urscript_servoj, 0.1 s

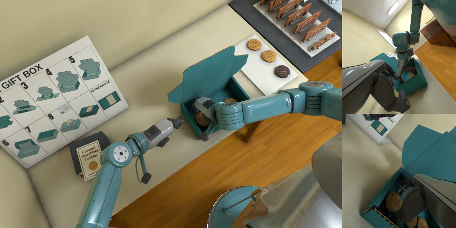R joints 53 5 -73 98 9 -96 74, 462 40 17, 0 0 -100, 100 -2 0, 58, tips 15 8 124, 22 81 125, 4 80 125. L joints 63 69 -72 111 129 -38 -67, 432 176 120, 10 -41 -91, -21 88 -42, 22, tips 17 -21 107, 17 -73 107, 7 -44 74. Torso joints 294. Base. Camera 162 284 900, 38 -16 -91, -50 -86 -6
servoj([0.9170, 0.0890, -1.2662, 1.7080, 0.1532, -1.6747, 1.2919]) # right
rq_move(101) # right
set_thumb([0.015, 0.008, 0.124]) # right
set_index([0.022, 0.081, 0.125]) # right
set_middle([0.004, 0.080, 0.125]) # right
servoj([1.1082, 1.2085, -1.2609, 1.9452, 2.2509, -0.6621, -1.1696]) # left
rq_move(197) # left
set_thumb([0.017, -0.021, 0.107]) # left
set_index([0.017, -0.073, 0.107]) # left
set_middle([0.007, -0.044, 0.074]) # left
set_torso([0.294])
set_base([0.000, 0.000, 0.0000])

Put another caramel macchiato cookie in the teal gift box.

servoj([0.9169, 0.0884, -1.2656, 1.7038, 0.1554, -1.6731, 1.2906]) # right
rq_move(71) # right
set_thumb([0.015, 0.007, 0.124]) # right
set_index([0.022, 0.091, 0.125]) # right
set_middle([0.004, 0.092, 0.125]) # right
servoj([1.1081, 1.2082, -1.2607, 1.9443, 2.2512, -0.6625, -1.1700]) # left
rq_move(198) # left
set_index([0.016, -0.073, 0.107]) # left
set_middle([0.006, -0.044, 0.074]) # left
set_base([0.000, 0.000, 0.0003])
